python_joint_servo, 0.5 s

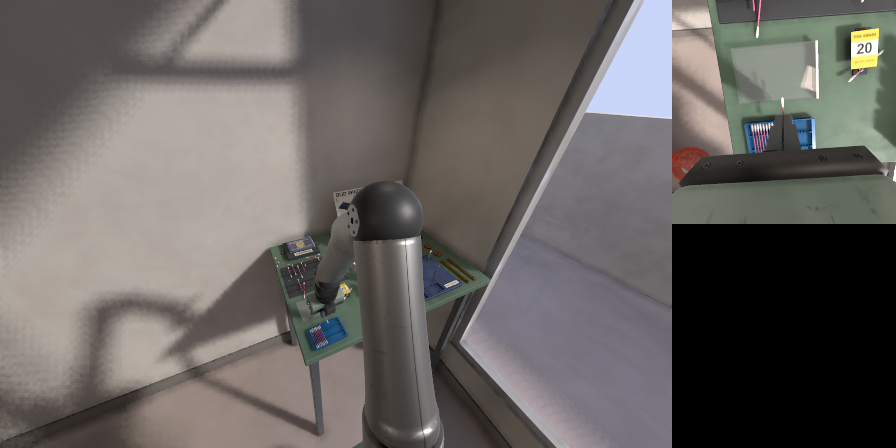R joints 19 25 13 127 -13 18 4, 479 -53 48, 20 0 -98, 2 -100 1, 1. Torso joints 535. Base. Camera 14 113 718, 77 -35 -53, -41 -91 0
arm.servo_j([0.329, 0.438, 0.226, 2.213, -0.233, 0.306, 0.061])
arm.gripper.move(0.001)
torso.move(0.535)
base.move(0.000, 0.000, 0.000)

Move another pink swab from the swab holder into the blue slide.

arm.servo_j([0.292, 0.401, 0.210, 2.299, -0.237, 0.260, 0.096])
arm.gripper.move(0.000)
